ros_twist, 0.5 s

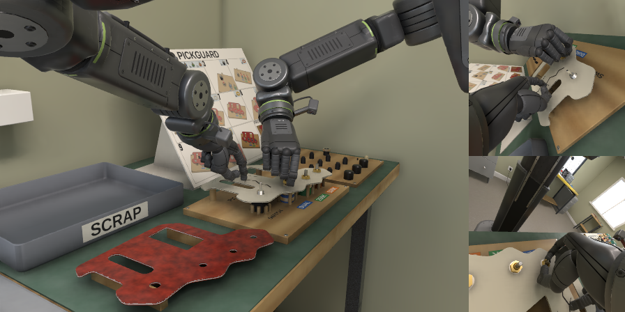R 437 -24 29, -5 4 -100, -85 53 6, 4, tips 14 27 90, 15 48 92, 6 38 53, -9 35 47, -18 35 43. L 495 78 32, 15 -2 -99, -33 94 -6, 0, tips 28 -66 80, 25 -96 100, 5 -33 54, -8 -32 50, -19 -32 46. Base. Camera -68 461 273, 78 -57 -26, -59 -81 1

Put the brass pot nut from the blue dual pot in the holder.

right_twist: {linear: {x: 0.001, y: 0.001, z: 0.008}, angular: {x: 0.00, y: 0.00, z: 0.00}}
right_gripper: {position: 0.000}
right_thumb: {thumb_x: 0.000, thumb_y: 0.000, thumb_z: 0.000}
right_index: {index_x: 0.000, index_y: 0.000, index_z: 0.000}
right_middle: {middle_x: 0.000, middle_y: 0.000, middle_z: 0.000}
right_ring: {ring_x: 0.000, ring_y: 0.000, ring_z: 0.000}
right_little: {little_x: 0.000, little_y: 0.000, little_z: 0.000}
left_twist: {linear: {x: 0.000, y: 0.000, z: 0.000}, angular: {x: 0.00, y: 0.00, z: 0.00}}
left_gripper: {position: 0.000}
left_thumb: {thumb_x: 0.000, thumb_y: 0.000, thumb_z: 0.000}
left_index: {index_x: 0.000, index_y: 0.000, index_z: 0.000}
left_middle: {middle_x: 0.000, middle_y: 0.000, middle_z: 0.000}
left_ring: {ring_x: 0.000, ring_y: 0.000, ring_z: 0.000}
left_little: {little_x: 0.000, little_y: 0.000, little_z: 0.000}
cmd_vel: {linear: {x: 0.000, y: 0.000}, angular: {z: 0.000}}
